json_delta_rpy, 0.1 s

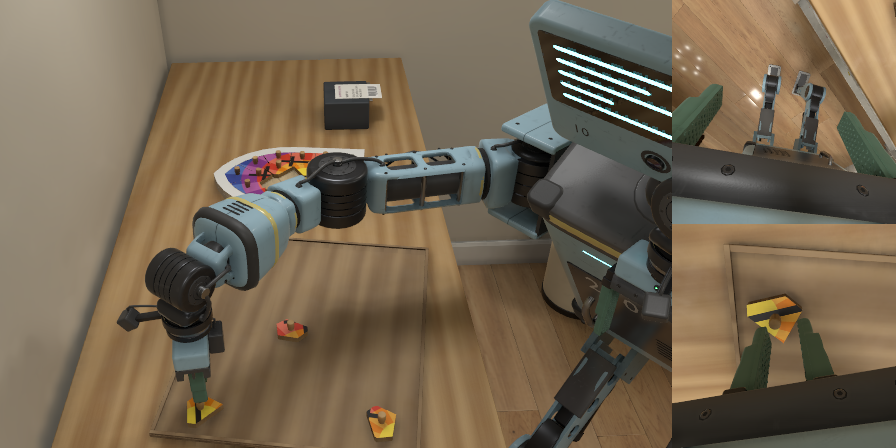R 673 -379 57, 0 0 -100, -52 -85 0, 27. L 350 107 289, 0 0 -100, 0 -100 0, 110. Base. Camera 1004 322 915, -52 -61 -60, -76 66 -1

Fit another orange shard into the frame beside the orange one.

{"right": {"position": {"x": 1.9, "y": 0.7, "z": -1.6}, "rotation": {"roll": -0.2, "pitch": -0.1, "yaw": -0.9}}}
